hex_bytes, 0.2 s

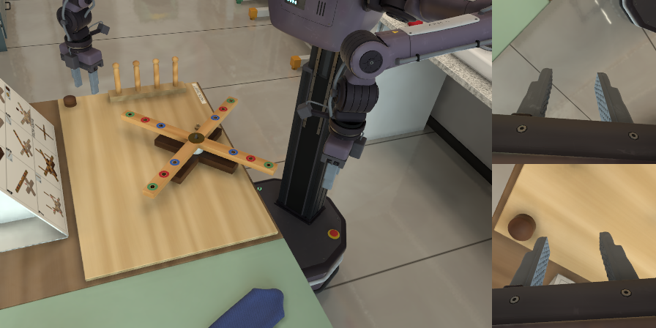R -390 753 1142, 1 100 0, 87 0 -50, 52. L 242 664 732, 0 100 0, 42 0 91, 44. Base. Camera 1674, 6 66 75, 100 -9 0

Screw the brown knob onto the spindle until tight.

7F65AB8F27F48005F68708048017FE800800800992800800800
